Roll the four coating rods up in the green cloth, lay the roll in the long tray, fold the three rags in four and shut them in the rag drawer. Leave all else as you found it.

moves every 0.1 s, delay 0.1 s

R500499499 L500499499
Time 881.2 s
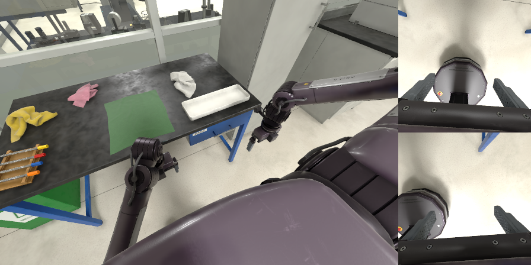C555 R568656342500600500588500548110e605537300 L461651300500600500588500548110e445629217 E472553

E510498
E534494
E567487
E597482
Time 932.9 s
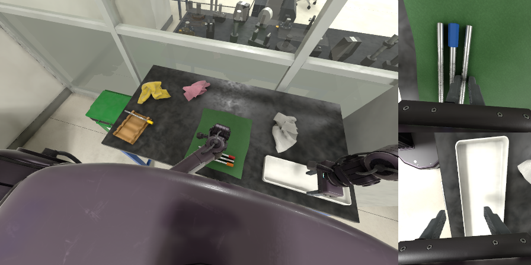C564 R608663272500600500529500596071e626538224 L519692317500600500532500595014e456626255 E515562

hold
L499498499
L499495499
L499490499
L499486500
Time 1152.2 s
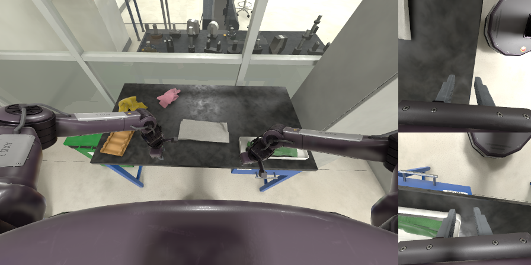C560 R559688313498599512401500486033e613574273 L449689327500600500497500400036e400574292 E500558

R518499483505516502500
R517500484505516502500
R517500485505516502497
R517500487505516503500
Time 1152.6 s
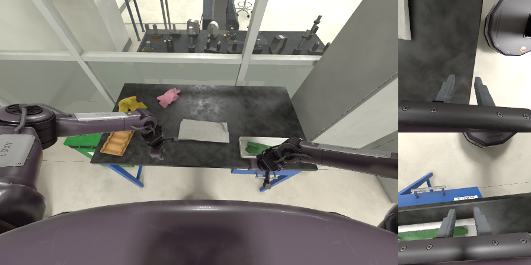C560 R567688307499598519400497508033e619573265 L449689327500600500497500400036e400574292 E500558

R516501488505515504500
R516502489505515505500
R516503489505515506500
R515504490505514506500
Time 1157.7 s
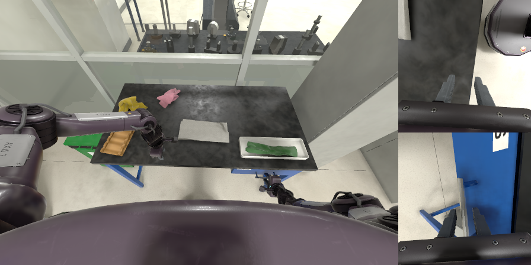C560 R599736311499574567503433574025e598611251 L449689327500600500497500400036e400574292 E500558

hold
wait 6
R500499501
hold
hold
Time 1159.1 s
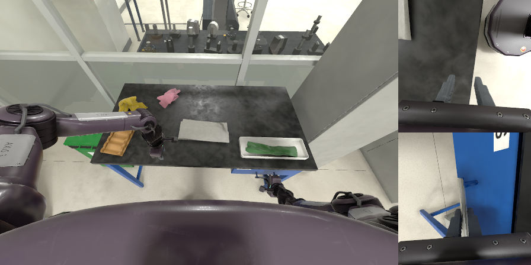C560 R599737311499574567503433574010e598611251 L449689327500600500497500400036e400574292 E500558

R499499488
R499499482
R499499477
R498499472
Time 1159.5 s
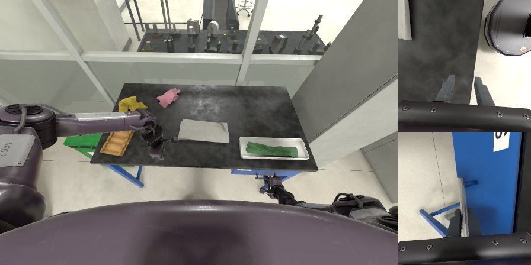C560 R599736308499574568503433574010e598611249 L448689326500600500497500400036e400574291 E500558

R498499471
R499499475
R499499480
R499499482
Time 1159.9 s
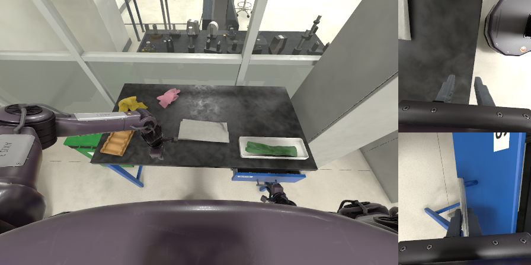C560 R599737299499574567503433574010e600610246 L448689327500600500497500400036e400574293 E500558

R499499482
R499499480
R499499480
R499499480
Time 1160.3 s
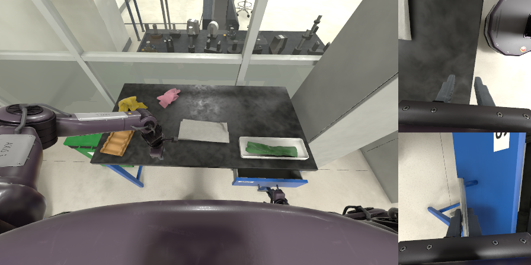C560 R599736291500574567503433574010e601610242 L449689327500600500497500400036e400574292 E500558

R499499480
R499499480
R499499480
R499499480
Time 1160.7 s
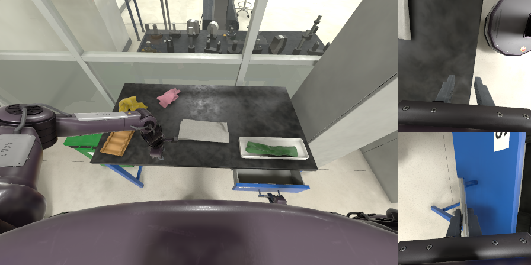C560 R598737283500574567503433574010e602611238 L449689327500600500497500400036e400574292 E500558

R499499480
R499499480
R499499480
R499499481
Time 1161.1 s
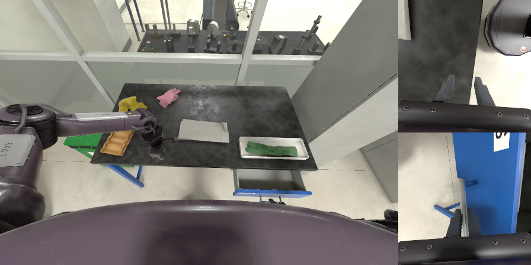C560 R598737276500574567503433574010e601611236 L449689327500600500497500400036e400574292 E500558

R499499480
R499499480
R499500481
R499500482
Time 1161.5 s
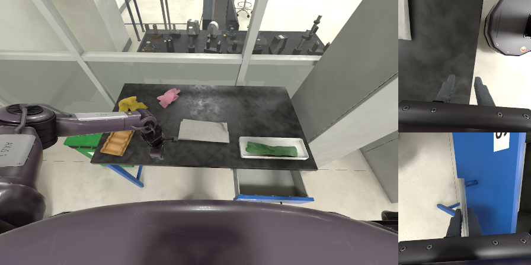C560 R598737268500574567503433574010e600612231 L449689327500600500497500400036e400574292 E500558

R499500484
R499500487
R499500490
R500500493
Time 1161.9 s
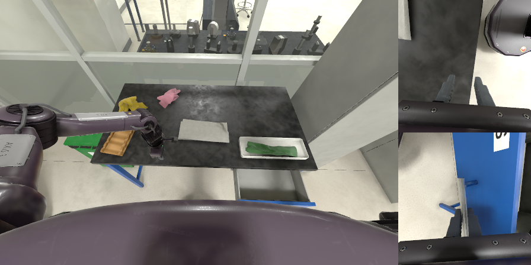C560 R598737263500574567503433574010e600612229 L449689327500600500497500400036e401574293 E500558

hold
R500500497
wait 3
R500500497
R500500496
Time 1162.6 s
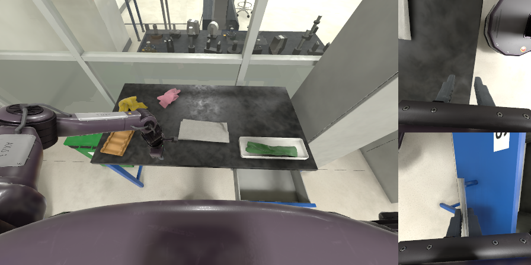C560 R598737262500574567503433574010e600612229 L449689327500600500497500400036e401575293 E500558

R500500494
R500500493
R500500492
R500500492
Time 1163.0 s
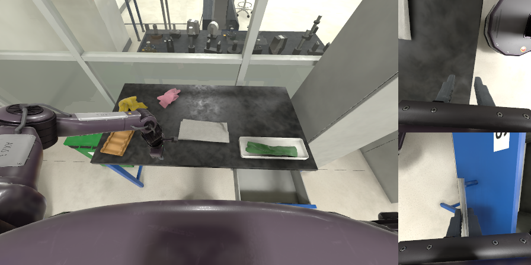C560 R598737260499574567503433574010e599613228 L449689327500600500497500400036e401575293 E500558

R500500492
R500500492
R500499492
R499499492
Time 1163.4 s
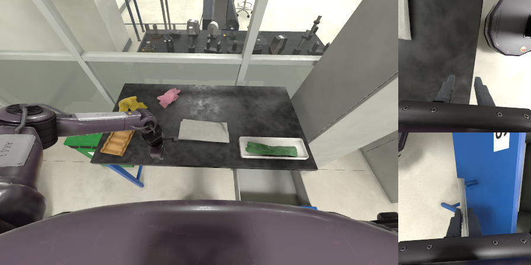C560 R598737258499574567503433574010e599613227 L449689327500600500497500400036e401574293 E500558

R499499492
R499499492
R500499492
R500499492
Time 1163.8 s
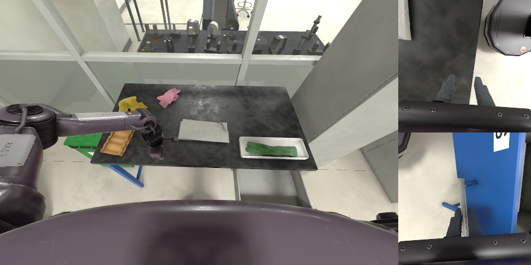C560 R598737255499574567503433574010e598613225 L449689327500600500497500400036e401574293 E500558

R499499492
R499499492
R499499492
R499499493
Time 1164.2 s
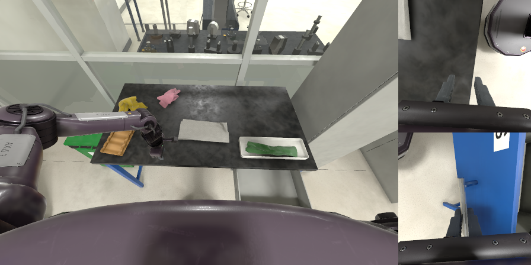C560 R597737253499574567503433574010e597613224 L449689327500600500497500400036e400574293 E500558

R499499493
R499499492
R499499491
R499499492
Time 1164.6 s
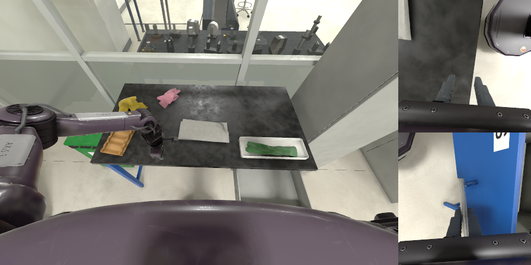C560 R597737250499574567503433574010e596614222 L449689327500600500497500400036e401574293 E500558

R499499492
R499499492
R499499492
R499499493
